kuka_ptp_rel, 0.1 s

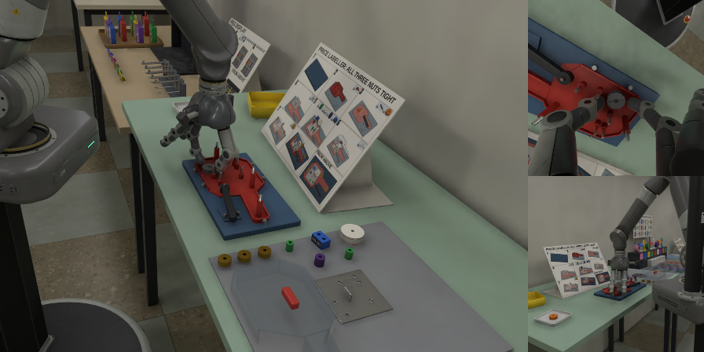R joints -5 14 24 130 -20 44 -123, 411 183 906, 0 0 -100, -85 53 0, 39, tips 0 -32 176, 30 124 157, 0 30 178, -30 124 157. Torso joints 719. Base. Camera 607 -769 1450, -6 86 -51, 99 12 9

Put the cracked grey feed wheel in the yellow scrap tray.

GRIP(39.2)
